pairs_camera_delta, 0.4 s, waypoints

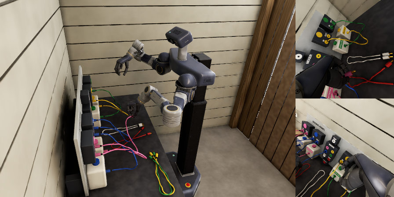R -188 -180 1498, -13 96 27, -86 3 -51, 24, tips 15 27 124, 24 66 126, 6 66 125, -10 40 66, -21 39 60. L -102 115 1416, -17 94 30, 83 30 -47, 9, tips 15 -35 124, 24 -60 125, 6 -58 125, -10 -42 56, -22 -42 51. Base. Camera 1014, 2 -86 -51

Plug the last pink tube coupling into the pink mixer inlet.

R: position x=+0 y=+0 z=+0 grip=+1 thumb thumb_x=+0 thumb_y=+0 thumb_z=+0 index index_x=+0 index_y=+0 index_z=+0 middle middle_x=+0 middle_y=+0 middle_z=+0 ring ring_x=+0 ring_y=+0 ring_z=-1 little little_x=+0 little_y=+0 little_z=+0 | L: position x=-30 y=-29 z=-16 rotation rx=+0.9 ry=-11.6 rz=-12.5 grip=-9 thumb thumb_x=+2 thumb_y=-16 thumb_z=-5 index index_x=-1 index_y=+8 index_z=-3 middle middle_x=-1 middle_y=+9 middle_z=-4 ring ring_x=+0 ring_y=+0 ring_z=+0 little little_x=+0 little_y=+0 little_z=+0 | base forward=+0 left=+0 turn_left=+0.0
